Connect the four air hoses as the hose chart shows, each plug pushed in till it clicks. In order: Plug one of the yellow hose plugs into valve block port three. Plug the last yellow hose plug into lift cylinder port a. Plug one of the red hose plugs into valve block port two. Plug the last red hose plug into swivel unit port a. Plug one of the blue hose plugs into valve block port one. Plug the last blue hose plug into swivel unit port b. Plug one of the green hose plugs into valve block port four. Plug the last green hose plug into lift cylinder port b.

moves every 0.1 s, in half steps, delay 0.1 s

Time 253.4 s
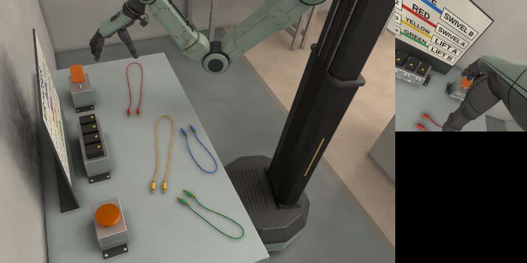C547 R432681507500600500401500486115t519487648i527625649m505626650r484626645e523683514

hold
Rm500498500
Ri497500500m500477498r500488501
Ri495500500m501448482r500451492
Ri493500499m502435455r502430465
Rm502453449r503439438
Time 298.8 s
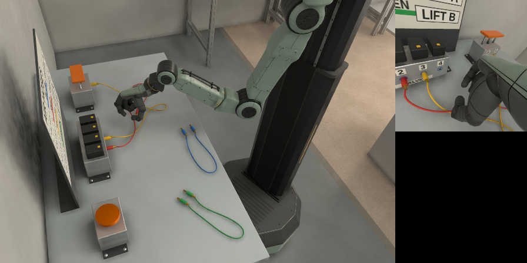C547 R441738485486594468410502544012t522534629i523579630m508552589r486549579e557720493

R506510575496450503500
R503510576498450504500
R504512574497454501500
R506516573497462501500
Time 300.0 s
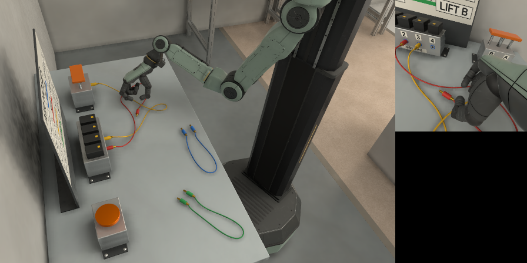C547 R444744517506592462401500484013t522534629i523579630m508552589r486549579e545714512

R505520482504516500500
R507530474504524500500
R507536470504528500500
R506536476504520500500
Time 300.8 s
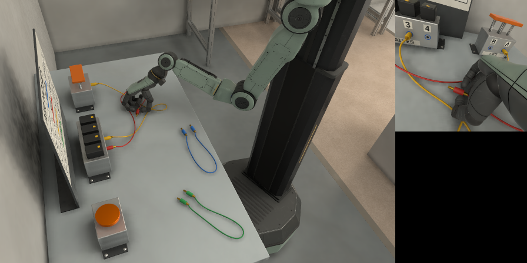C547 R445755510499594466400500504009t522536629i523576630m508552589r486549579e556719504

Ri501495500
R501504498i501495500
Rt500502500i501495500
Rt500502500i500495500
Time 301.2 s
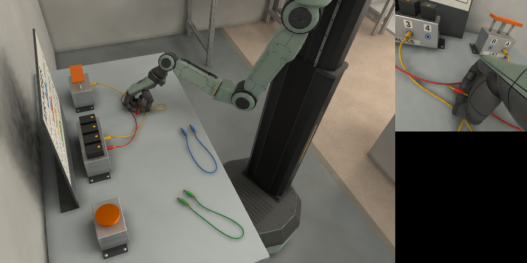C547 R445755510498594466400500504003t522539628i524570631m508552589r486549579e556719504

Rt500503500i500498500
Rt500501500i500497499
Rt501506497i502493496m500500497r500500497
Rt501510495i502489494m500500496
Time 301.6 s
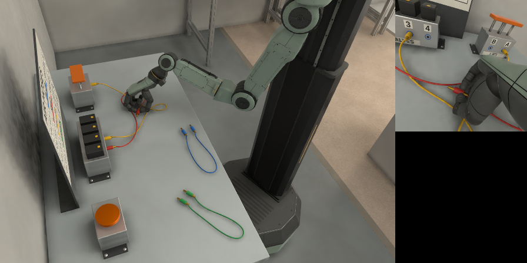C547 R445755510498594466400500504001t522540628i524569631m508552589r486549579e556719504

Rt501511495i502489494r500500496
R500500500t501510496m500500496r500500497
R502496501m500500496r500500497
R501488503t501509497i502491496m500500496r500500497
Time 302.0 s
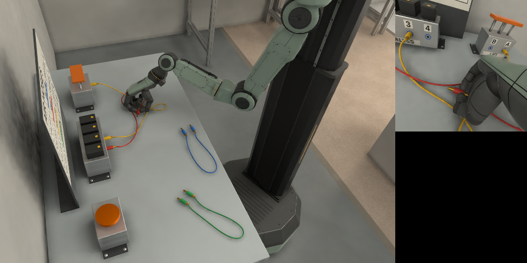C547 R445755510498594466400500504000t522541628i525567630m508553584r486549575e556719504

R501478503t501505499i501494498m500500496r500501497
R500462504t501504499i501495498m500500496r500501497
R500454504r500501497
R500460504t501505498m500501497r500501497
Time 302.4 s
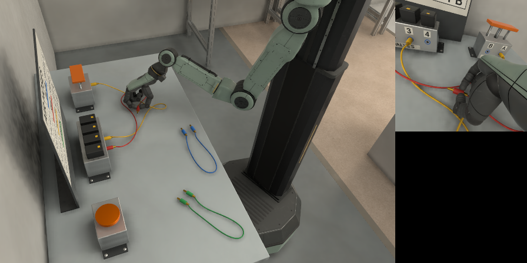C547 R445749511498594466400500505000t522541629i525567631m508553579r486550571e555719504

R500470504r500501497
R499484502m500501498r500501498
Rr500501499
hold
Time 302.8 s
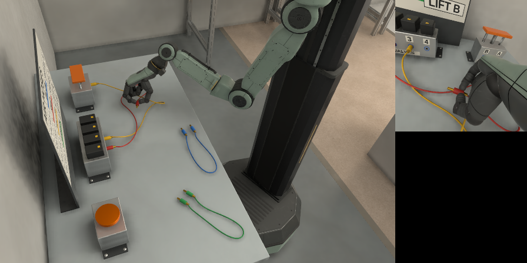C547 R445744511498594466400500504001t522541628i525567631m508554576r486551568e553718505

hold
R507498479498506499500
R514494451499514497500
R525490418502522496500i501494497
R532486392502528496500t501506497i501493496
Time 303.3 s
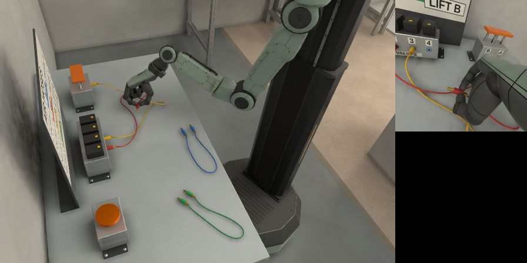C547 R447744506498594466400501510001t522541628i525567631m508554576r486551568e556719503

R533486386499530497500t501508497i501492496
R530488391497528496500t501509496i501491495
R526490399497526496500t501510495i502490494
R524494402497526496500t501511495
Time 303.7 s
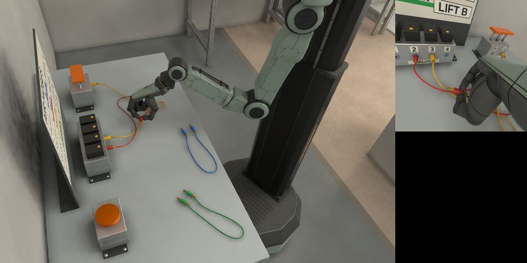C547 R454741483493594467405504531000t522541628i525567631m508554576r486551568e567722494

R524498402497526496500t502511495i502490494
R523500401499526497500
R521502400497526496500
R520502398497526496500
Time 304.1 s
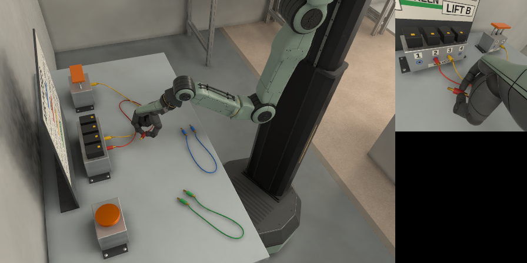C547 R460740461488594469414505550000t522541628i525567631m508554576r486551568e570722490

R522504394497526496500
R523504388497528496500
R524504382496530495500
R526504378495530497500
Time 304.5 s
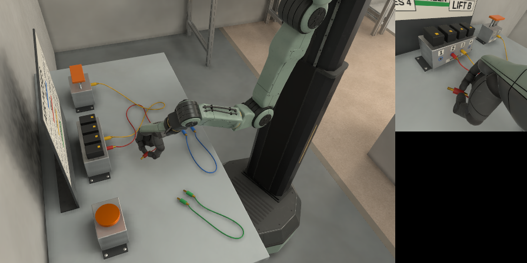C547 R465741437483594471427508568000t522541628i525567631m508554576r486551568e565721481

R527504376497532496500
R526504374496532495500
R526504374496532495500
R522504381496530495500
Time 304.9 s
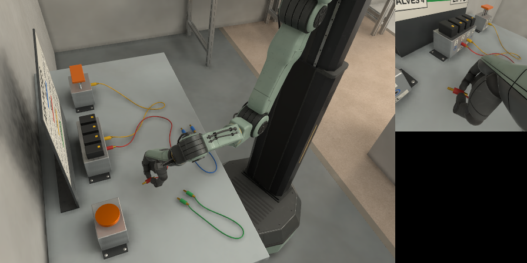C547 R471742410477594473446511583000t522541628i525567631m508554576r486551568e557715463

R516506393496526498500
R507510404496522498500
R493512419496516498500
R479512437496510498500
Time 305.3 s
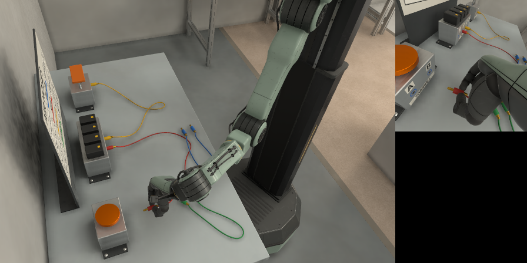C547 R475743386473593477465513593000t522541628i525567631m508554576r486551568e551703443

R475508462
R479500484
R488498498498500499500
Rt502509496i502491495
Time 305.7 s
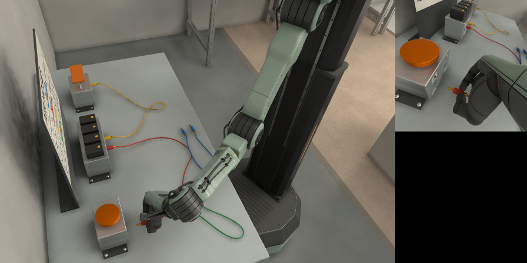C547 R471745376472593477470514594000t522541628i525567631m508554576r486551568e545694434

Rt501505498i501494497
Rt501504498i501496498
hold
R498500499
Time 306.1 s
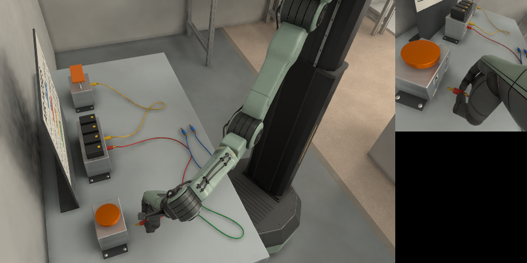C547 R470745376473593477470514594000t522541628i525567631m508554576r486551568e545694434

R489502494t501504499
R480502492i500497498m500500501
R476502490t500503499r500500501
R474502489t501504498i501496498m500500502r500499502
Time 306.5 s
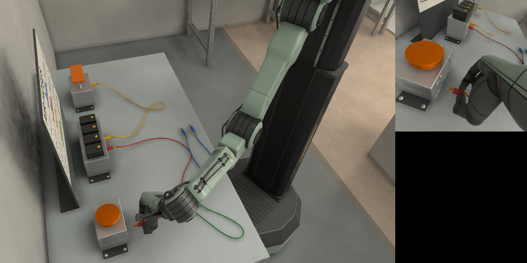C547 R468745375473593477470514594001t522541629i525567631m508554576r486551568e543692432

R480500492t501508496i501493496
R484500496500502500500t502512495i502489494r500500501
R486500497500506500500t502511495m500500499r500501499
R485498494500508500500t501508496i502491495r500501498
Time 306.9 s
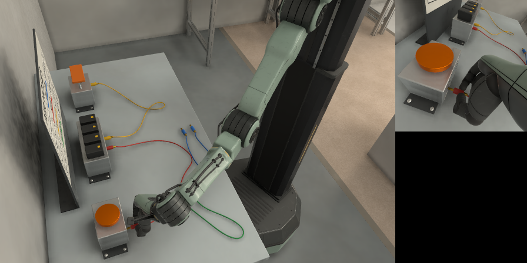C547 R463746373473593477471514594000t522541628i525567630m508554578r486550569e540687429

R483498493500506500500t502509496i502490495
R480498494t502511495i502488494m500500499
R480498494t503513494i503486492
R477498492t504515493i504484491
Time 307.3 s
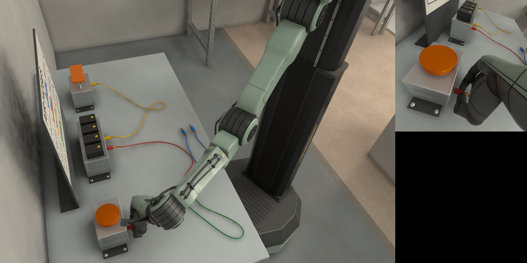C547 R461746372472594479475514596000t521542628i525567631m508554576r486551568e537682426

R477500492t505517491i504483489
R479500493t505519490i504481488
hold
hold
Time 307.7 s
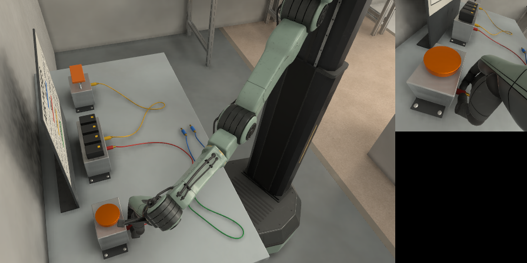C547 R459746372472594479474514596000t519543627i525567631m509554576r486551568e535679425

R485500494
R495500497
R504500502t505514493i503485491
R504500502t502505498i501495497
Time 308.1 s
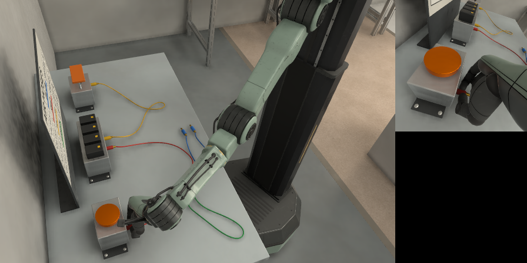C547 R459746372471593478474514596000t518543627i525567631m509554576r486551567e536680425

Rt499500499i500501500
R502500501
Rt499499500i500501500
R503502499t500499500i500501500
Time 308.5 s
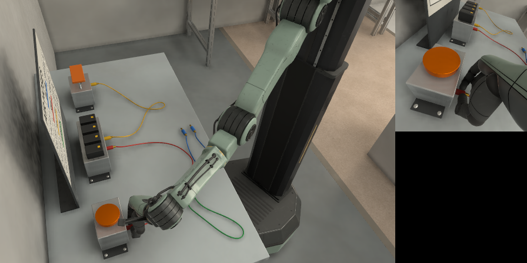C547 R459745372472593478475514596001t518541627i525568631m509554576r486551567e536681426

Rt500497500i500503500
Rt501492502i499509500m500499504r500499503
R500500500t502491501i498512499m500498508r500497507
Rt503495500i499508499m500498509r500497508
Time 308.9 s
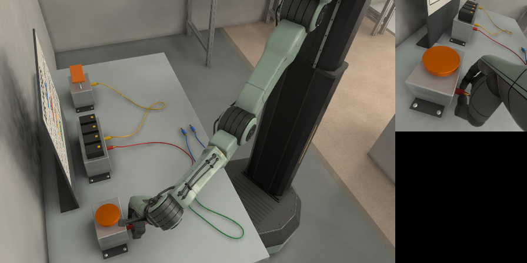C547 R460746372472594478475514596006t518538628i525572631m509554577r486551568e536681426

Rt502499500i499502500m499500507r500498508
R499500502t502502500m499501506r500500505
Rr500500503
Rt501501500r500500502
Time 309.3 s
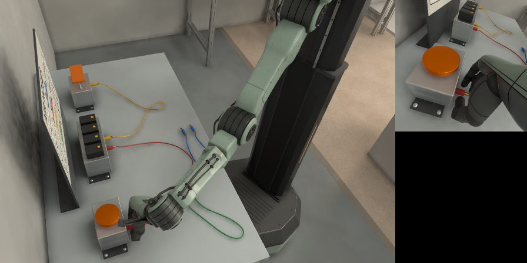C547 R460746372472593478474514596013t521533628i523579631m508552587r486548578e536681426

Rr500500501
R498500499
R496500498
hold
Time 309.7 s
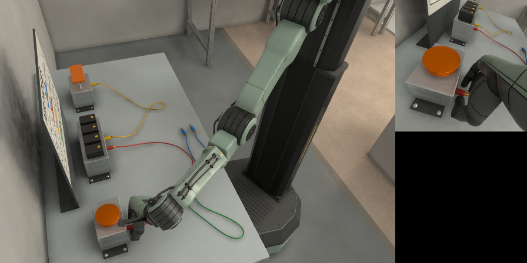C547 R459746372472593478474514596012t522534628i523579631m508553589r486548579e536681426

Rm500500501
R500498500
hold
hold
hold
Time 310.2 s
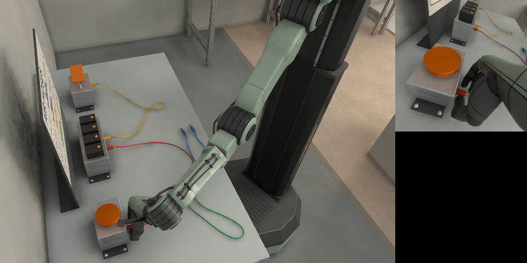C547 R459746372472593478474514596012t522534628i523579631m508552590r486548579e536681426

R502492501
R507482504
R519470508500496500500
R527462512500492500500
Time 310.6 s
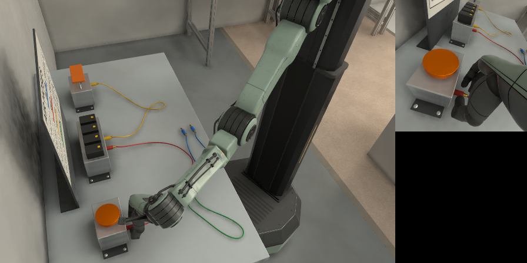C547 R460743372472593478474514595012t522534628i523579631m508552590r486548579e537682426

R533464524502490501500
R534472534502488501500
R530480550504488502500
R515492578508490502500
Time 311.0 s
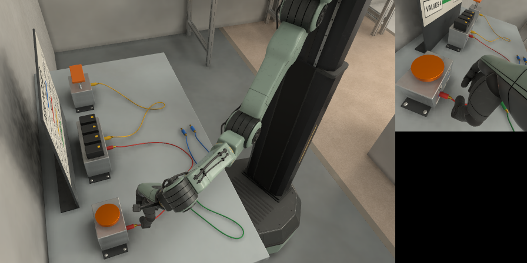C547 R467735378473593476466514593012t522534628i523579631m508552590r486548579e543693433

R501502602510492503500
R492506613509494505500
R491506615509494505500
R491508615509494505500
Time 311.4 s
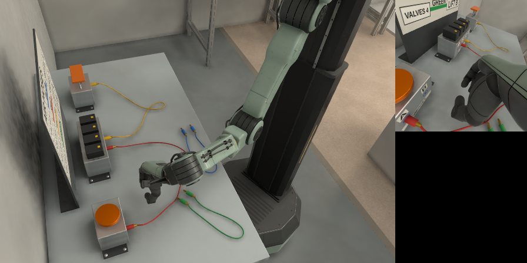C547 R467735400472594480460507591012t522534628i523579631m508552590r486548579e549706448

R491508606511494506500
R493506578509496505500
R494504549
R498502521
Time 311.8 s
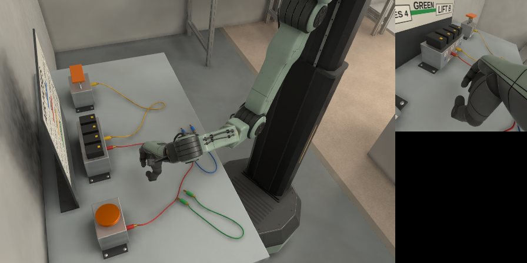C547 R465736421470594484456501590012t522534628i523579631m508552590r486548579e554714462

R499500506502500501500
R500500500
hold
hold
